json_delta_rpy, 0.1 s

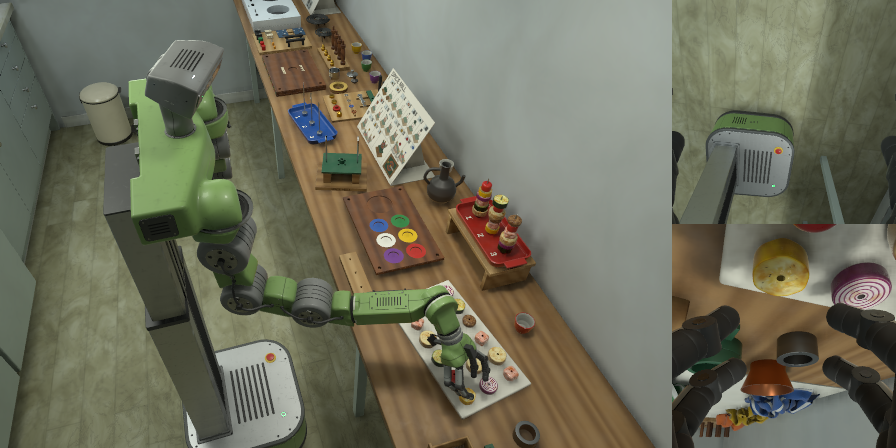R 607 -500 936, 28 -49 -82, 87 50 0, 51, tips 19 -33 147, 18 33 147, -18 33 147, -18 -33 147. L 96 749 1009, 0 0 -100, 100 10 0, 126, tips 18 74 147, 18 -74 147, -18 -74 147, -18 74 147. Base. Camera 95 -991 2141, 20 67 -71, 96 -29 0

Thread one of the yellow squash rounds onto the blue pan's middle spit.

{}
